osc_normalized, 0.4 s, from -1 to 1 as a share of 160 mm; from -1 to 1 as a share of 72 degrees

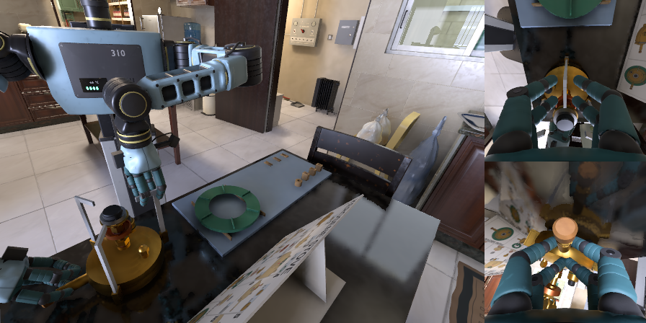R 494 -131 818, -5 78 -63, -88 -33 -34, 15, tips 19 -17 130, 19 14 130, -19 5 130, -19 -5 130. L 438 54 965, -4 1 -100, 95 32 -3, 22, tips 19 19 131, 19 -19 131, -19 -19 131, -19 19 131. Base. Camera 892 77 1302, -78 37 -51, 40 92 5

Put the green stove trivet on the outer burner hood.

[0.000, 0.000, 0.000, 0.000, 0.000, 0.000, 1.00, 0.000, 0.000, 0.000, 0.000, 0.000, 0.000, 0.000, 0.000, 0.000, 0.000, 0.000, 0.000, -0.093, 0.223, 0.153, -0.003, -0.006, 0.021, -0.10, 0.000, 0.123, 0.003, 0.000, -0.121, 0.002, 0.000, -0.118, 0.001, 0.000, 0.121, 0.000, 0.000, 0.000, 0.000]
